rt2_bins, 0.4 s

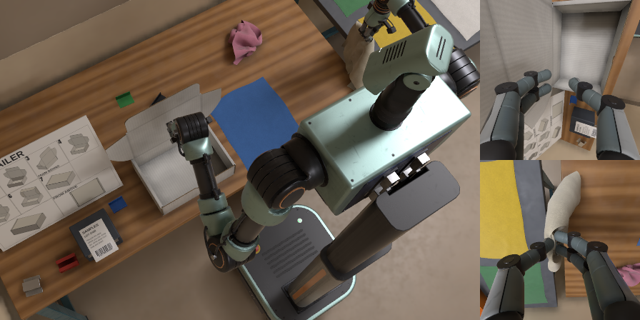R 453 -467 1006, 0 0 -100, -1 100 0, 0, tips 0 -17 144, 12 0 145, -12 0 146. L 418 288 1073, 34 0 -94, -94 1 -34, 24, tips 0 21 146, 12 -20 147, -12 -20 147. Base. Camera -160 546 2476, 28 -25 -93, -54 -84 6

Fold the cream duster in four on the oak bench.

0 130 102 140 128 128 128 255 128 128 128 128 128 128 128 128 128 128 128 128 128 128 128 206 128 128 128 128 128 128 128 128 128 128 128 128
